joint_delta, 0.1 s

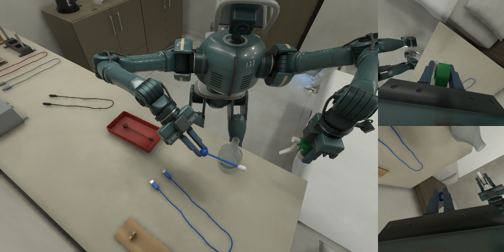R joints 112 56 -92 102 -62 51 2, 522 -130 241, 41 69 -60, -74 63 23, 11. L joints 136 28 -126 80 -49 90 118, 496 188 216, -1 1 -100, 98 -18 -1, 33. Torso joints 247. Base. Camera 815 -160 704, -63 -1 -77, -5 100 3

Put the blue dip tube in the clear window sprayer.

R502496529544535453573495 L500500500500500500500467 B500500500
